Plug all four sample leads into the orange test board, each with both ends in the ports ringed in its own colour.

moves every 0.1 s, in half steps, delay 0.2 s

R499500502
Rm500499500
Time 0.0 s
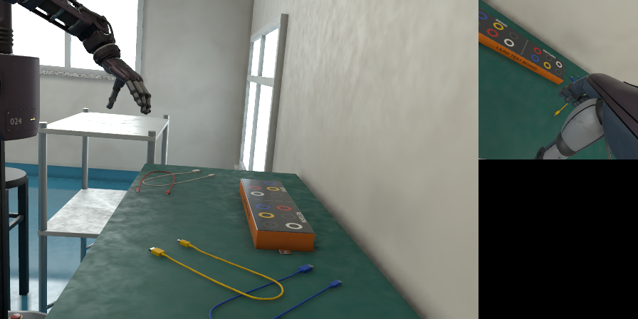C511 R435529509500600500597500475080t513490603i518589604m503590605r489590602l476588586e370467463

Ri498500500m500484499r500491501l500498501
Ri496500500m500463488r500464495l502480506
Ri496500500m501453468r502447473l505455497
Ri497500500m502465463r502457456l506449473
Rm501485473l503468461
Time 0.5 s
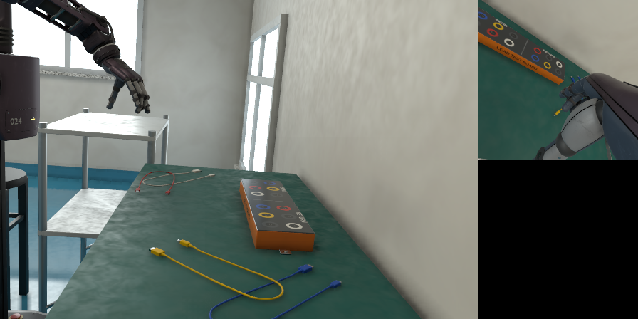C511 R435529509500600500597500475068t513490603i514589604m504552592r489553596l478565591e370467463

Rm501496489l502490471
Rm500499495l500500486
Rm500500496r500501496l501501495
Rm500500497 B503498503
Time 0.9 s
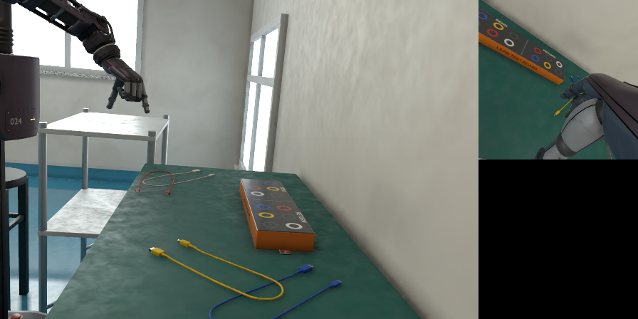C511 R435529509500600500597500475060t513489603i513589604m505537566r491533559l482532554e370467463

B512492512
Rr500500499 B524485524
B536478536
B545472544
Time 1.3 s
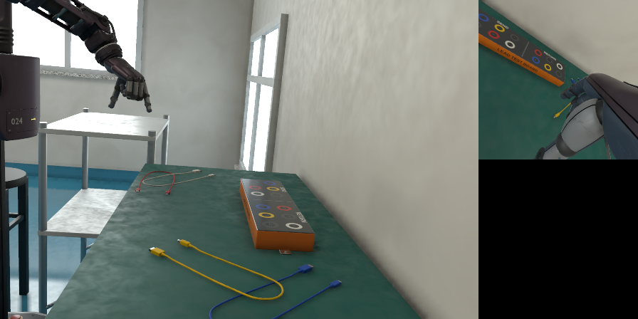C511 R439528509501600500598499479061t513489603i513589604m505536562r491534556l482533550e377467461

B551469550
R502500501 B552469552
B551469551
B548471547
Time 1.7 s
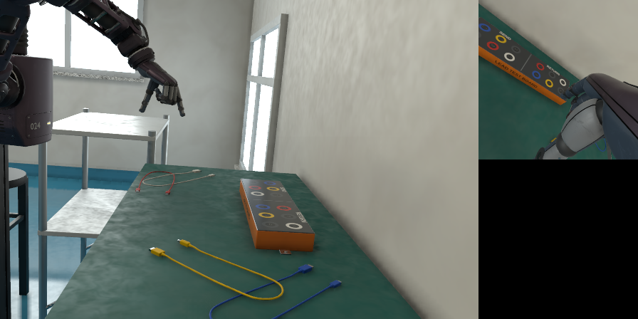C511 R459529507500600500600500491061t513489603i513589604m505536562r491534556l482533550e399467454

B541475540
B531481531
B520487521
B508495509
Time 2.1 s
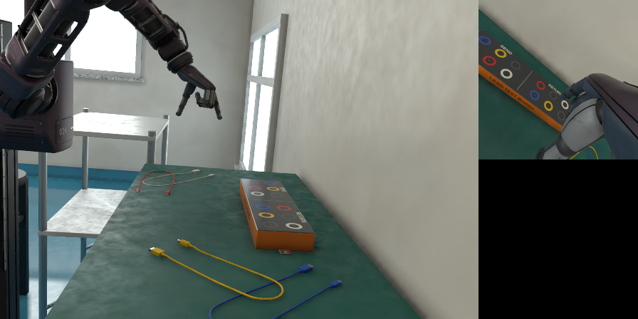C511 R480529510500600500600500504061t513489603i513589604m505536562r491534556l482533550e428467448

hold
hold
hold
hold
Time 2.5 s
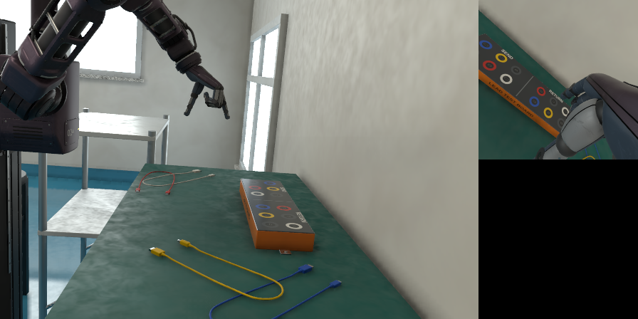C511 R482529511500600500600500507061t513489603i513589604m505536562r491534556l482533550e436466448

hold
hold
hold
R498512480504492499500t500505501i500495501
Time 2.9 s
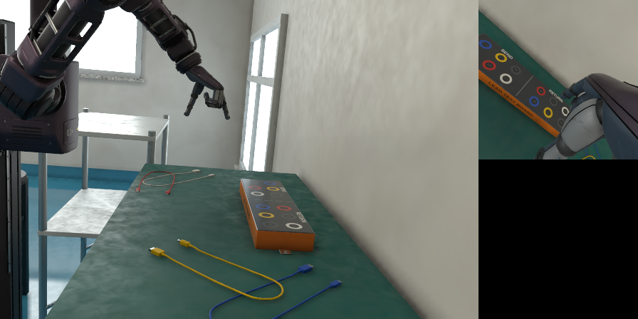C511 R483529511500600500600500507061t513489603i513589604m505536562r491534556l482533550e436467448

R503528456510484501500t500510499i500489497
R504538434516476503500t500511495i500486491
R505542427518470504500t500513489i500487487
R505546427520466505500t500511488i500490490e477598386
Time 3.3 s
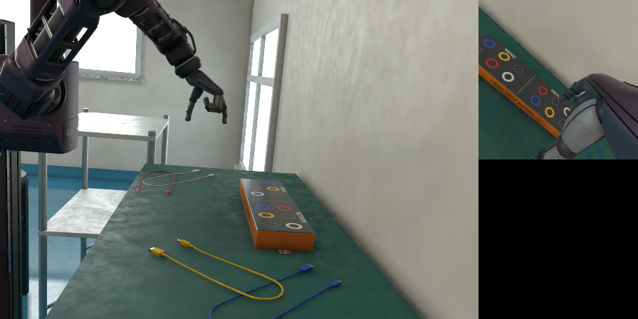C511 R483533504499600506599500516045t513499603i513576601m505536562r491534556l482533550e435473436

R505550427520468505500t501512491i501490495e471606396
R505554425519468507500t501511496i501490499
R505556425519468507500t501510499
R507562426518466509500t501509500i501495500
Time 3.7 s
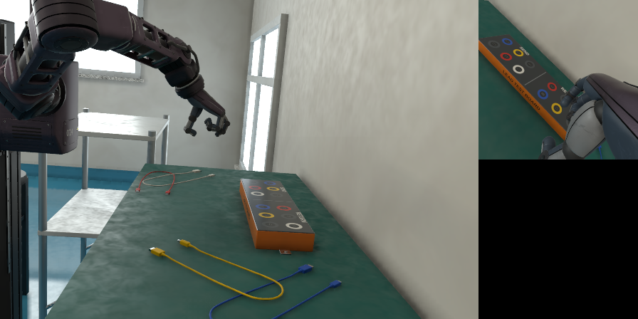C511 R484542491493598517594500535026t514512591i513564591m505536562r491534556l482533550e432488420

R506568428516466510500t500503499i501497499r500500499
R508572431516466510500t500507497i502489495m500500498r500500498l500500498
R506578436516466510500t500500499i500498500m501500500r500500499l500499500
R504586440515466512500t500501500m500500501
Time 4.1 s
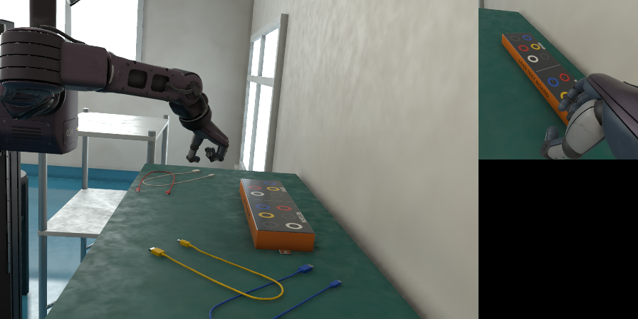C511 R485554476482595526583501555013t514521590i515557591m505536562r491534556l482533550e425505408

R502594446512466513500t501507498i501494498m500500499r500500499l500500499
R500600458512468513500t500500501i499502501m499500500r500500501l500501500e536540517
R499602472511474510500t500498501i499503501e541542521
R496592486506482506500m500500501r500500501l500500501
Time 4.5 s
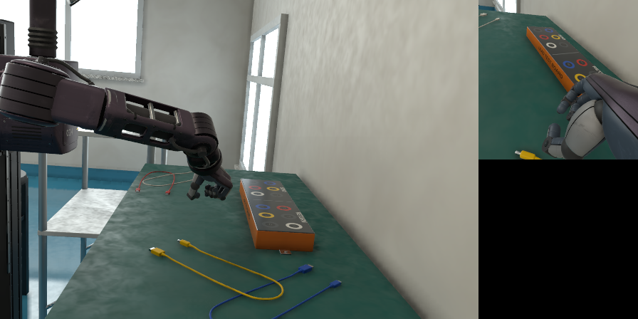C511 R486574464465589531567501574004t515527589i515551589m505536561r492534555l482533549e428518408

R493574495
R494542500e503530503
Re498516499
R497502501
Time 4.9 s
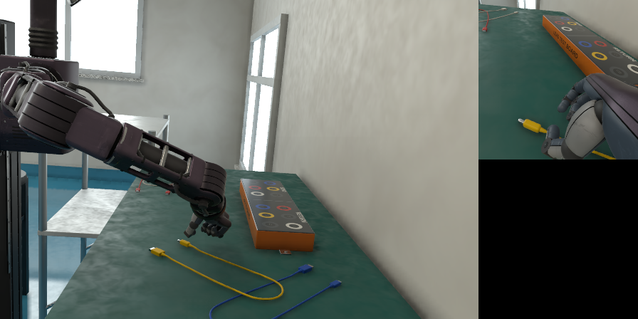C511 R485589461460586530561500579011t514523590i514556591m505536562r492534556l482533550e432524410

R499498502500500500500
hold
hold
R485510512
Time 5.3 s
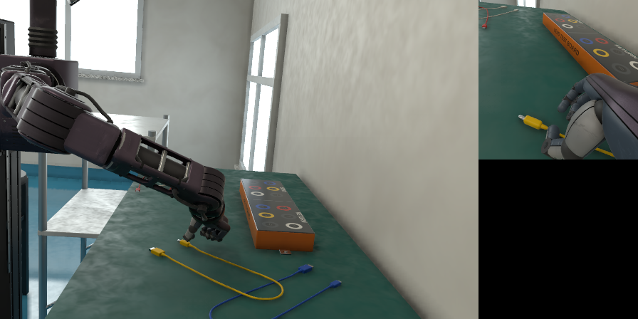C511 R485590461460587530561500579011t514523590i514556591m505536562r492534556l482533550e432526410

R471520522
R466526524
R472526518500502500500
R483522513
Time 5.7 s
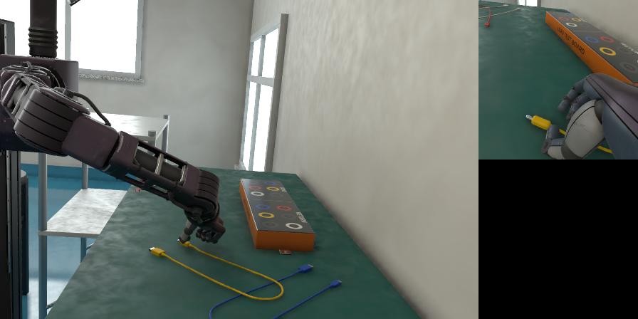C511 R481593464460587530561500579011t514523590i514556591m505536562r492534556l482533550e431527409

R488516509
R494510504
R497506503
hold
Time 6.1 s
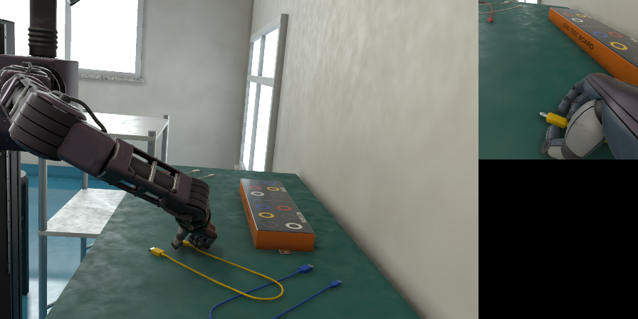C511 R478597466460587531561500579011t514523590i514556591m505536562r492534556l482533550e430529409

hold
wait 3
R497498503
hold
hold
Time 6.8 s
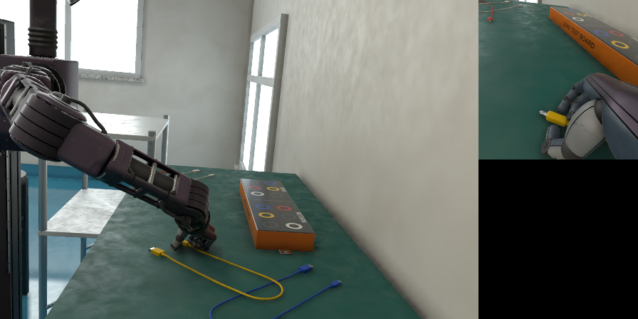C511 R478597466460587531561500579011t514523590i514556591m505536562r492534556l482533550e430529409

hold
R499500502
hold
R499502502
R499504502
R499500502
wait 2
Ri500500501
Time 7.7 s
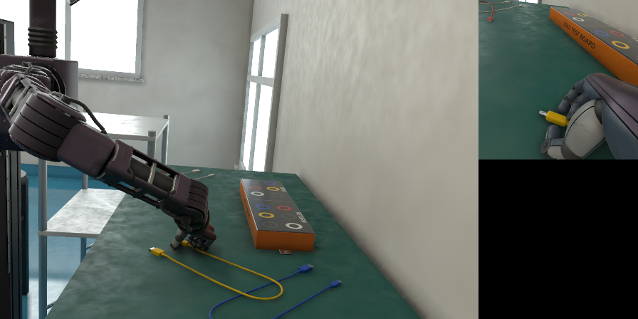C511 R478597466460587531561500579011t515523590i514556591m505536562r492534556l482533550e430529409

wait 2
Rt500502500i500498500
Rt500505500i500495500
hold
Ri501495500
Ri501495500
Rt500502500i501495500
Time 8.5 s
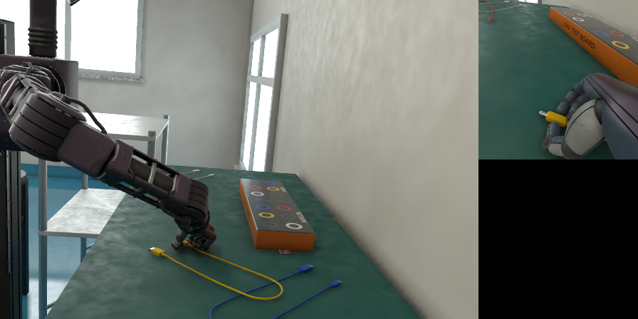C511 R478597466460587531561500579005t515526590i515552592m505536562r492534556l482533550e430529409

Rt499497500i500495500
Rt500500499i500498499
Rt501512493i502489492m500500498r500500498l501500499
Rt503523486i505481484m500500497l501500498
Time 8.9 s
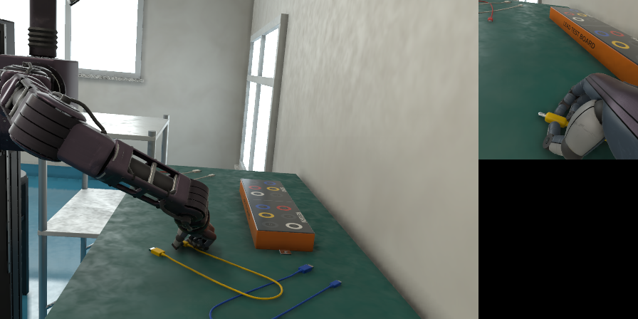C511 R478597466460587531561500579003t515526590i515547592m505536562r492534556l482533550e430529409

Rt503523486i504481484r500500497
Rt503520489i503482487m500500497l501500498
Rt502515492i503486491r500500498l501500498
Rt502513493i502487492m500500497r500500498l500500498
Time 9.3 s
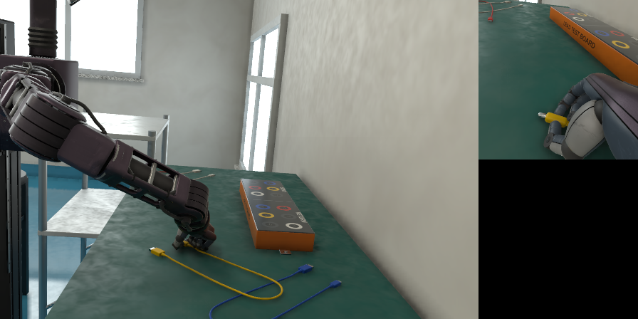C511 R478597466460587531561500579001t515528590i516547591m505536559r492533553l482533548e430529409

Rr500500498l500500498
Rm500500497r500500498l500500498
R499490504
R499466504m500500498r500500498l500500498
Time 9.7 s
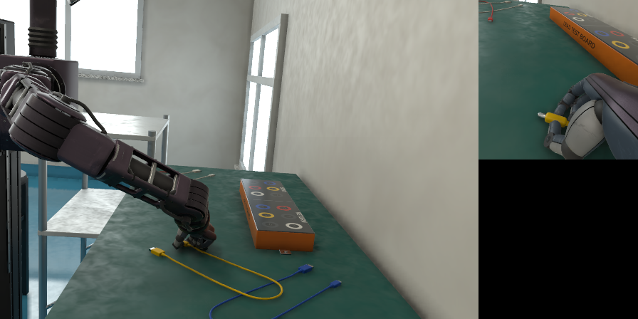C511 R478597466460587531561500579001t515528590i516547592m505536556r492533551l482533546e430529409

R504438506499498497500
R511412510493494489500
R517400517486488480500t502515492i502485490m500501499r500501499l500501499
R522404523480484472500t503518489i503483487e503450503
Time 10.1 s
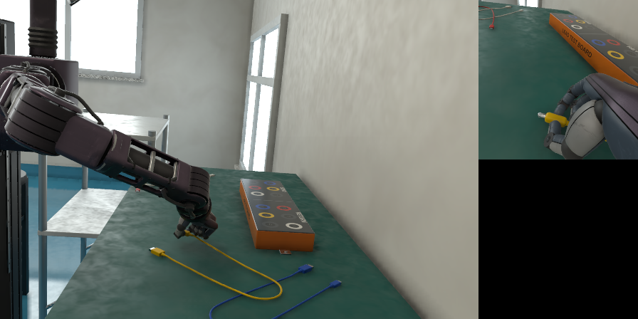C511 R479589467461587530561500579001t515528590i516547592m505536554r492533549l482533544e429527408

R527418526479484469500t503520488i504482486m500501499
R530432528480482467500t502516492i502485490m500501499r500501499l500501499
R532442528480482467500t502514493i503487491
R534450531482482466500
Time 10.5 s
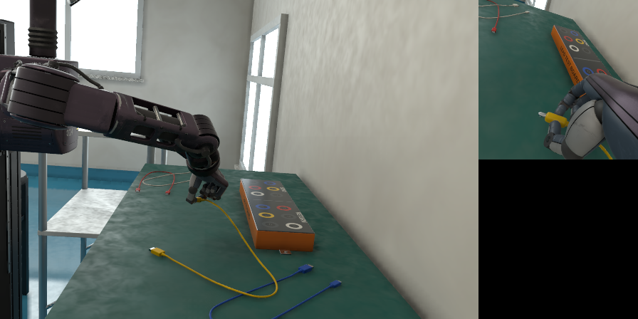C511 R484572470477596515552500585001t515528590i516547592m505538553r492534548l482534543e429518408

R535458532482482466500r499501500
R535464532485482465500
R535468532486482463500
R535474532486482463500
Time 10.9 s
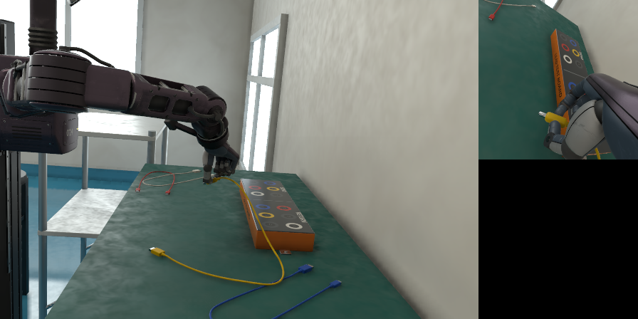C511 R492562476499600501541500591002t515528590i515547592m505538552r492535547l482535542e433512412

R536480530487482464500
R538486530487482464500
R536492530490482462500t502516491i503485489r500501499e517492517
R536494530491482461500t502514492i503487491e515490516
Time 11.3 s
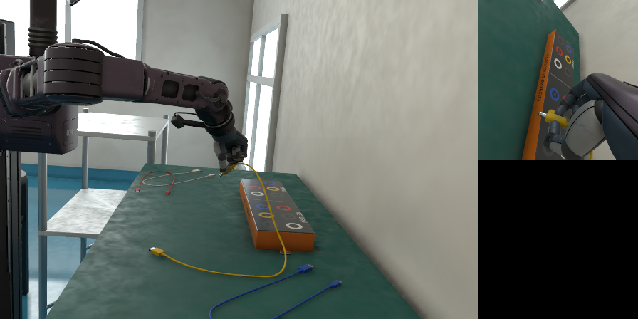C511 R500558481524597493529500596002t515528590i515547592m505538552r491535547l482535542e437509415

R537498528493482461500i503486490
R536504530493482461500i503487491
R537510528494482462500
R535514527495482460500i503487491
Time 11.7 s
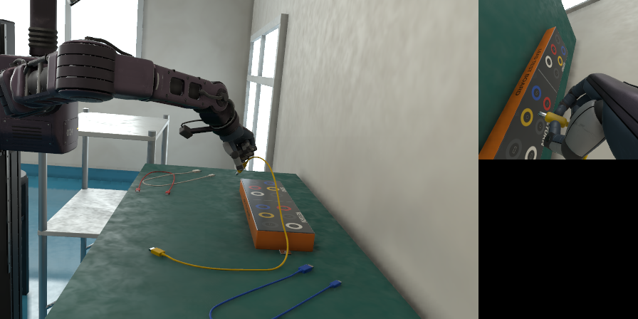C511 R510557487552585492516500599002t515528590i515547592m505538552r491536547l482535542e442508419

R534520525497482461500
R534526525499482461500i503486490
R532534522499482461500i503487491
R531544520500482460500t501516491i503485489
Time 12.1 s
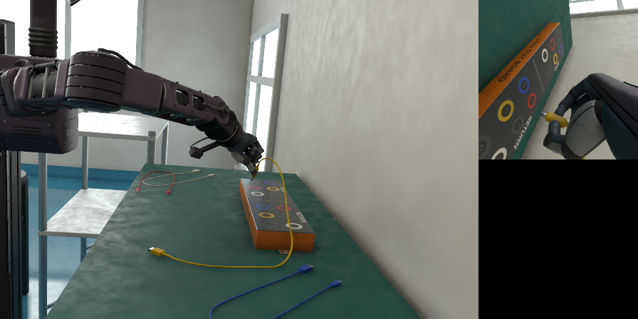C511 R518560492573569498503500600002t515528590i515547592m505538552r491536547l482535542e445513421

R530552517500484464500t502518489i504483487
R525560513502490477500t503521486i505481484
R518556509t503523484i505479481
R507534505t503522486i505480484
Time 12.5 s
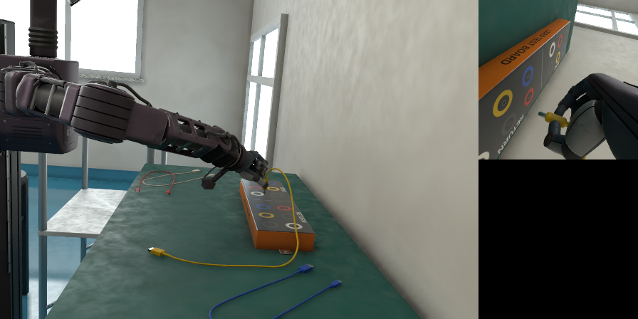C511 R524568496585552506493500600002t515528590i516547592m505538552r491536547l482535542e446524422

Rt502517490i504484488m500500499r500501499l500501500
Rt501513492i503487491
hold
R499498502m500500501
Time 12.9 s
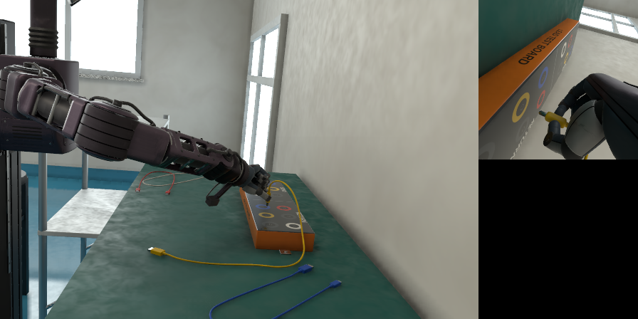C511 R525574496586550507492499600002t516528591i515547592m505538552r491537546l481535542e447531424

hold
R499498502r500499501l501499501
R499496502
hold
hold
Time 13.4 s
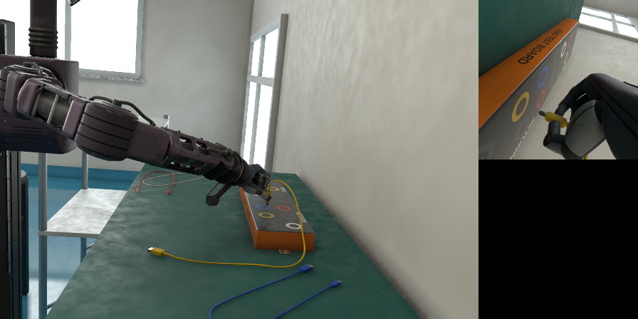C511 R526574496586550507492499600002t515528590i515547592m505538552r491536547l482535542e447531424

hold
R498510499503500499500
R498520499505500498500
R499522497506500496500
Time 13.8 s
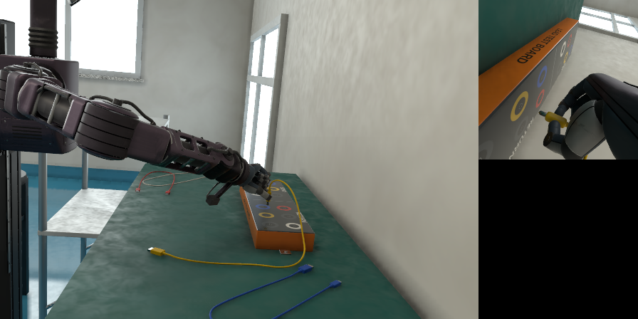C511 R526574496586550507492499600002t515528590i515547592m505538552r491536547l482535543e447531424

R498518499506500496500
R498514499
R498510499
R497508501
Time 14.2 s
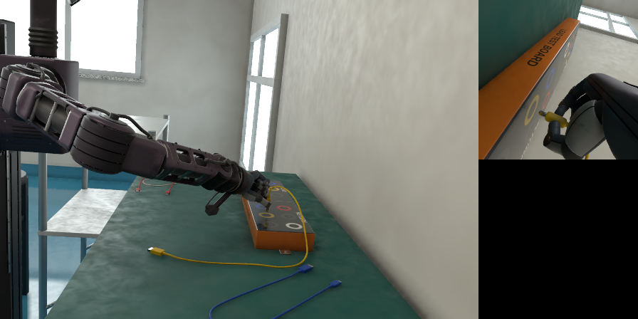C511 R526578496587548509492496600002t515528590i515547592m505538552r491536547l482535543e446536424

R497508501
R499508502
R499506502
hold
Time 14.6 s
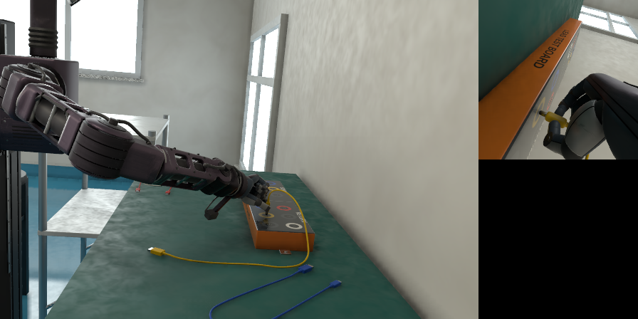C511 R526580496587548509492495600002t515528590i515547592m505538552r491536547l482535543e445539424

Rt501516491i504484489
Rt501519489i504482486
Rt502521486i505480483
Rt503524484i506478481
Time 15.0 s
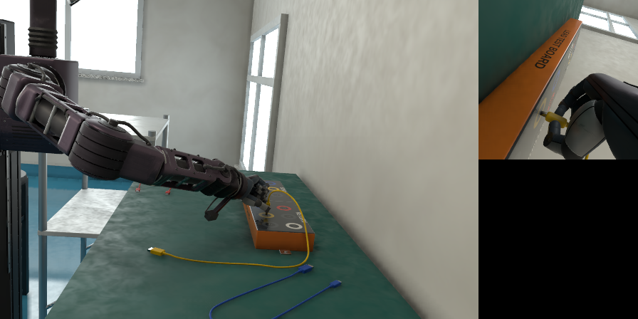C511 R526580496588547509492495600002t515528590i515547592m505538552r491536547l482535543e445539424

R497504501t504527480i507476477
R497506501
R499510502t504528478i507474475
R500514500
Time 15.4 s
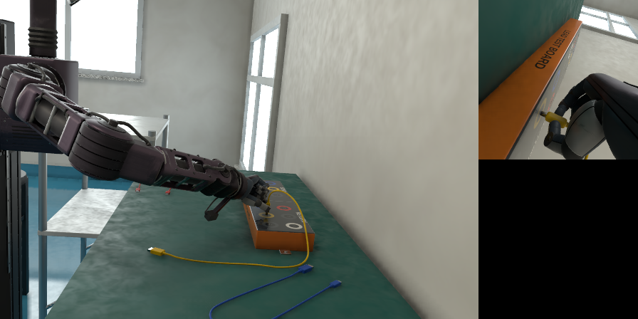C511 R526581496588547509492495600001t515529590i515547592m505538552r491536547l482535543e445539424

R500520500
R498524499
R498522499t506525481i507472473
R497518501499500502500
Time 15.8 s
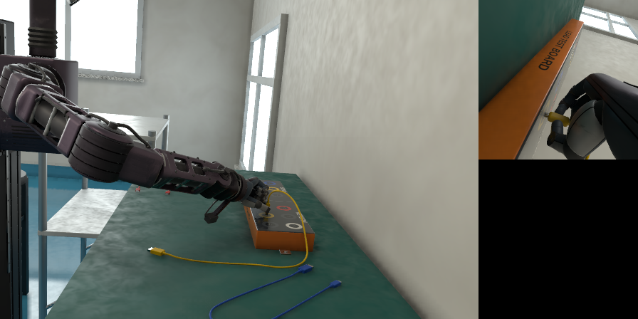C511 R526582496588547509492495600000t512531589i515549593m505538552r491536547l482535543e445540425

Rt508523484i508471472
hold
hold
hold
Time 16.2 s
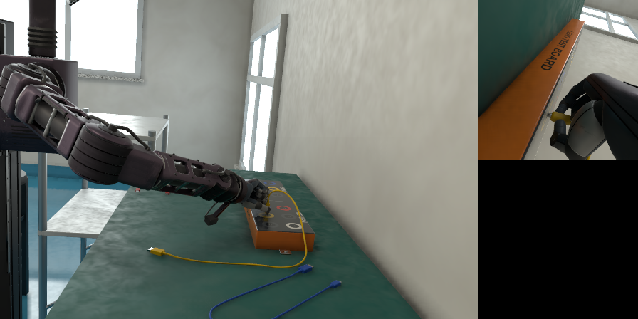C511 R526583496588547509492495600000t510532588i515549593m505538552r491536547l482535543e445541425

hold
R498508499t508521486i507473475
R497502501t504510495i503485491
Rt500499500i500501500
R498500499t500498500i500503500
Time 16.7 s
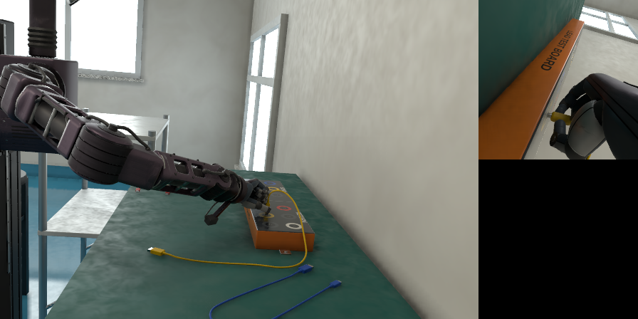C511 R526582496588547509492495600000t511532589i515549593m505538552r491536547l482535543e445541425

R498488499496500501500t500496500i499505500
R499472502493500502500t501494501i499506499m500499503r500499502l500499502
R499464504492500504500t502495501i499504499m500498506r500499503l500498505
R499466504493500502500t503497501i500501499m500498506r500497504l500499503
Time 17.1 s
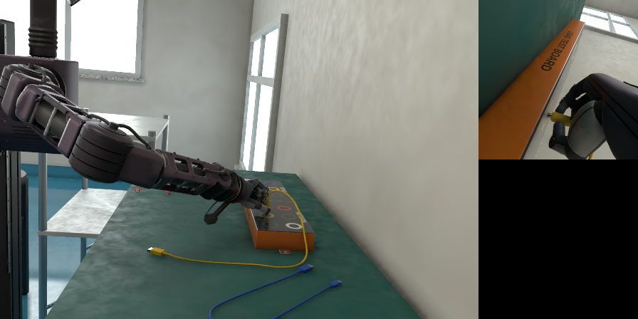C511 R526581496587548508492497600004t511529589i515553593m505538553r491536547l482535543e446538424

R499478502m500500506r500499505
Rt502500501l500500501
Ri500499500m500500503r500501503
Rr500500502
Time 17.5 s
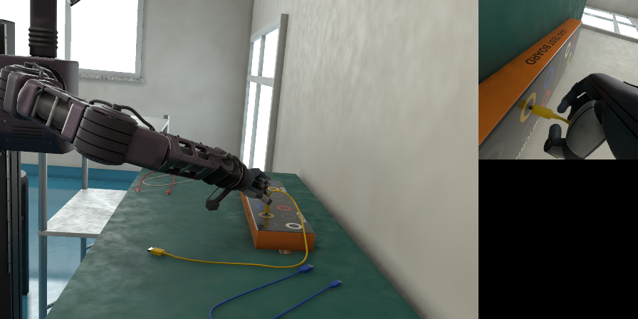C511 R526576496587549507492500600008t513525590i514555592m505536559r492533552l482533546e447532424

Rm500500501l501500501
Rl501500501
Rl500500501
R497500503l500500501
Rl500500501
Rl500500501
hold
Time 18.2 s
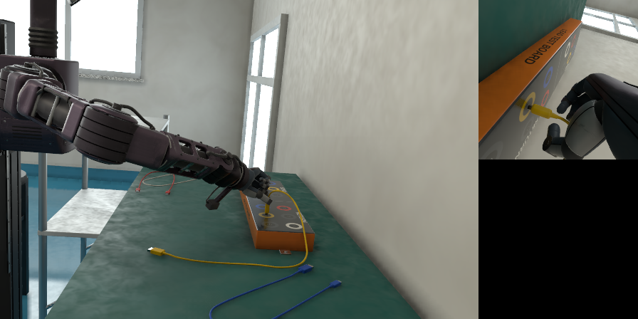C511 R526576496587549507492500600008t514525591i514554592m505536562r492534555l482533549e447533424

Rl500500501
hold
R497500501t500504500i500495500
hold
R497502503i501494500
hold
R499504504t500501500
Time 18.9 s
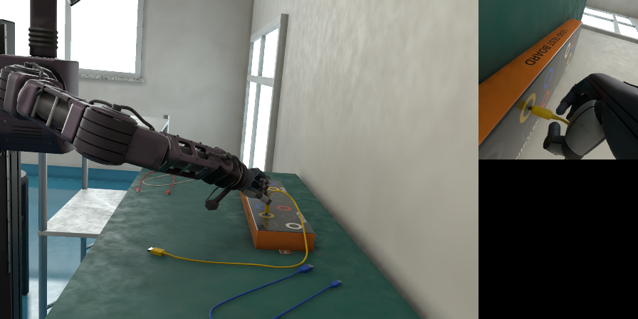C511 R526576496587549507492500600003t514528591i515551592m505536562r492534555l482533550e447533424

Rt500502500
R500504500t500500499i500498499
R501508498499500502500t501506496i501493496m500500498r500500499l501500499
R501512498t501510494i502488493m500500497r500500497l501500498
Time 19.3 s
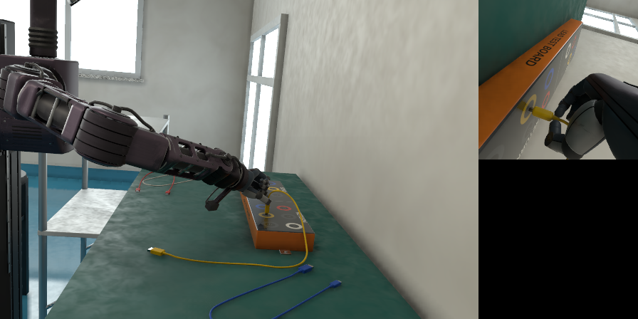C511 R526577496587549507492500600000t514530591i516548592m505536562r492534555l482533550e447533424

R498518499t502511494i503488493
R498522499m500500497l501500498
R501526498i502489494r500500498l500500498
R502524501t502510494i502490495m500500497r500500498
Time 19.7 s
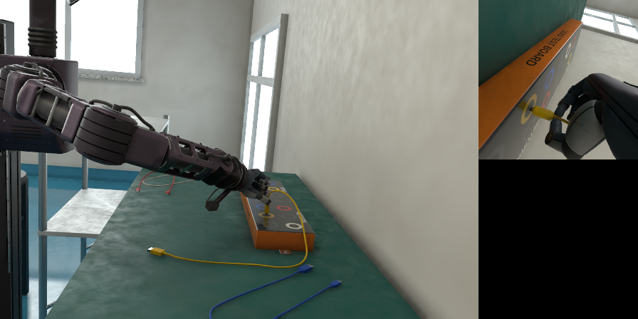C511 R525577496587549507492500600000t514531590i516546590m505536559r492534553l482533548e447534425

R500528500t502509495i502491496r500500498l500500498
R500530500m500500497r500500498
Rt501508496i501492497r500500498l500501498
Rt501507496i501493497m500500498r500501498
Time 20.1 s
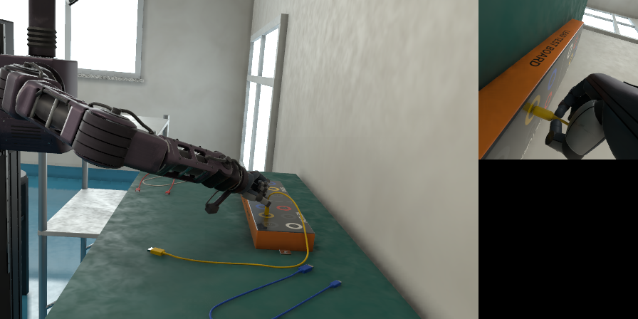C511 R526578496587549507492500600000t514530590i516545590m505537556r492534551l482533546e447535425

Rm500501498l500501498
Rt501507497r500501499
R500528500t501506497i501494498
R498514499t501502498i501499499m500500502r500500501l500500501
R498500499t500495501i499507501m500499506r500500503l501499504
R498498499t500490501i498513501r500499507l500499504
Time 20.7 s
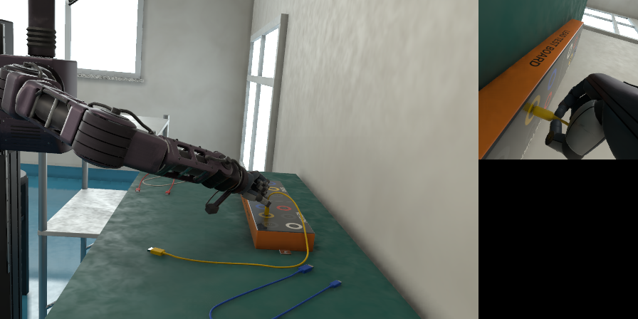C511 R526578496587549507492500600000t514530590i516545590m505538553r492535548l482534543e447535425

R494494500t500489502i498514502m500500505
R469476497t500493501i499510501m500500505l500499503
R440460489t500497499i500503500
R422456474501506504500
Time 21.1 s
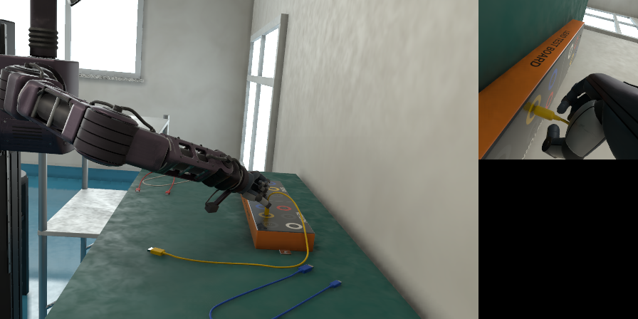C511 R525577496586550507492500600014t514521591i514558592m505537560r492533555l482533547e446533423

R420462463500510513500i500499500l500500501
R430472458499512525500
R443482458499512534500
R453490458499512538500
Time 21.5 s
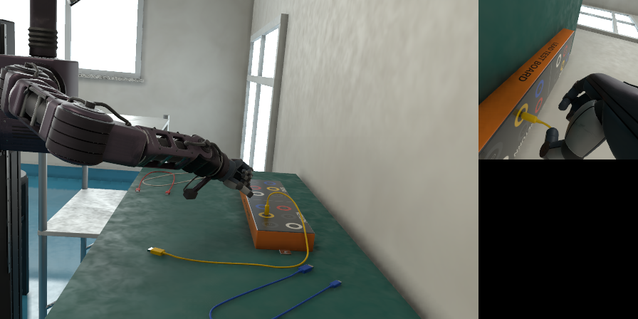C511 R512570491585553504496500600016t514519590i514560592m505536563r492534555l482532549e438531415

R458492457500512540500
R460496458501512539500
R463498459503512539500
R465500460503510539500
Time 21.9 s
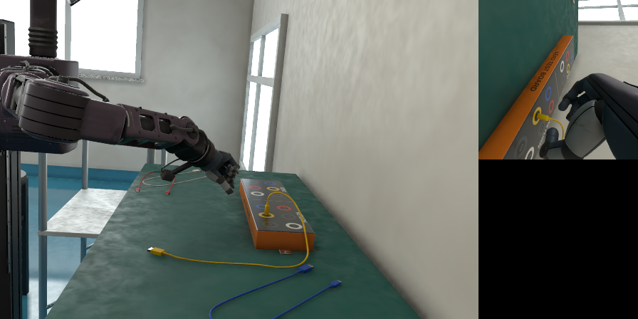C511 R501568481567574497505500600016t514519590i514559592m505536563r492534555l482533550e430521409

R467500461503510539500
R467504463505510540500
R468506463505512540500
R469508461506512538500
